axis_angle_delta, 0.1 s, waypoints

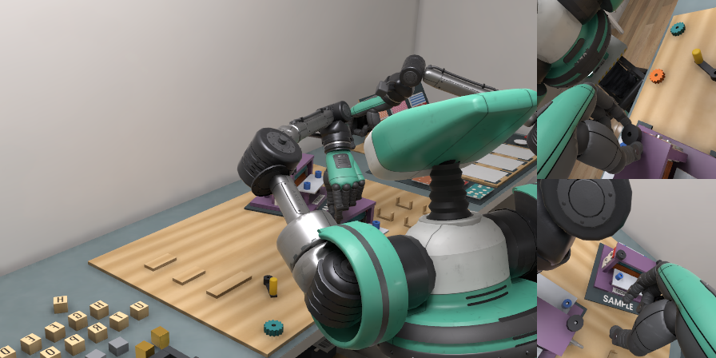R 580 -161 1051, 0 0 -100, 91 42 0, 20, tips 15 22 124, 15 71 125, 7 43 74, -10 40 66, -21 40 59. L 460 -15 951, 0 -1 -100, 96 -29 0, 12, tips 17 -28 124, 15 -66 125, 6 -44 64, -10 -43 57, -22 -41 52. Base. Camera -663 769 1566, 82 -45 -37, -47 -88 2

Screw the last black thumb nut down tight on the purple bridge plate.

right position: 0.0 0.0 -0.1; rotation: 0.12 0.11 -0.99 0.5; gripper: 2.0; thumb: 0.0 0.0 0.0; index: 0.0 0.0 0.0; middle: 0.0 0.0 0.0; little: 0.0 0.0 0.0
left position: 0.1 0.0 0.1; rotation: 0.07 -0.12 0.99 1.9; thumb: -0.1 0.0 0.0; index: 0.0 0.0 0.0; middle: 0.0 0.0 0.1; ring: -0.1 0.1 0.1; little: 0.0 0.0 0.1
base: 0.0 -0.1 0.0
